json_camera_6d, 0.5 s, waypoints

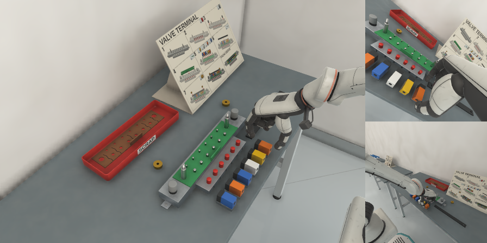R 262 55 1105, 1 72 70, -82 -39 42, 43, tips 21 22 177, 22 111 178, 9 62 105, -14 57 94, -30 55 84. Base. Camera 1695, -1 -72 -69
{"arm": {"position": [0.262, 0.055, 1.105], "rotation": [-0.570, 0.579, -0.583, -0.822, -0.390, 0.416], "gripper": 0.043, "thumb": [0.021, 0.022, 0.177], "index": [0.022, 0.111, 0.178], "middle": [0.009, 0.062, 0.105], "ring": [-0.014, 0.057, 0.094], "little": [-0.030, 0.055, 0.084]}, "base": [0.000, 0.000, 0.000]}

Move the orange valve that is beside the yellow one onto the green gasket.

{"arm": {"position": [0.262, 0.076, 1.124], "rotation": [-0.570, 0.572, -0.590, -0.821, -0.384, 0.421], "gripper": 0.043, "thumb": [0.022, 0.022, 0.177], "index": [0.022, 0.111, 0.178], "middle": [0.009, 0.062, 0.105], "ring": [-0.014, 0.058, 0.093], "little": [-0.030, 0.055, 0.084]}, "base": [0.000, 0.000, 0.000]}
